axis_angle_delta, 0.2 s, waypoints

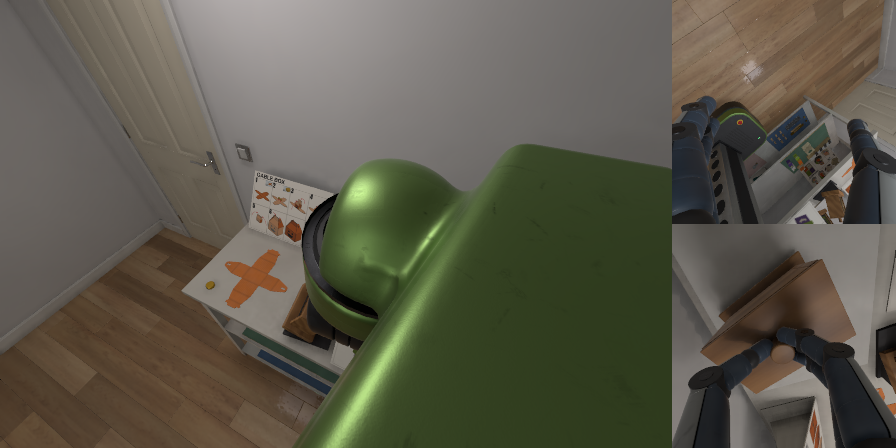R 93 -750 1017, 5 9 -99, 17 98 10, 9, tips 0 -19 144, 12 2 146, -12 11 147. L 369 591 1026, 38 -33 -86, 70 -51 50, 126, tips 0 75 145, 12 -74 147, -12 -74 147. Base. Head -67 46. Camera 64 -74 1816, 28 -64 -72, -92 -40 0

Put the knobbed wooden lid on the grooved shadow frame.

right position: 0.0 0.1 0.3; rotation: 0.64 -0.76 0.13 0.1; gripper: 1.4; thumb: 0.0 -0.3 -0.1; index: 0.0 0.4 -0.1; middle: 0.0 0.3 -0.1
left position: 0.0 0.0 0.0; thumb: 0.0 0.0 0.0
base: 0.0 0.0 0.0
